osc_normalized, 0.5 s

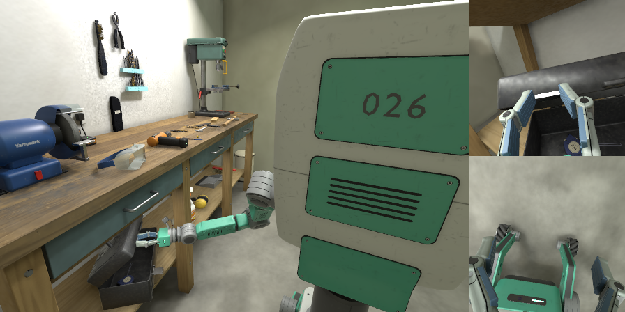R 401 -8 199, 0 0 -100, 0 -100 0, 116. L -77 820 276, -64 76 0, 76 64 0, 36. Base. Camera -657 78 958, 86 42 -31, 44 -90 3

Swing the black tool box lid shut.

[0.000, 0.000, 0.000, 0.000, 0.000, 0.000, -1.00, 0.167, -0.195, -0.430, -0.070, -0.056, 0.005, 0.57, 0.000, 0.000, 0.000]
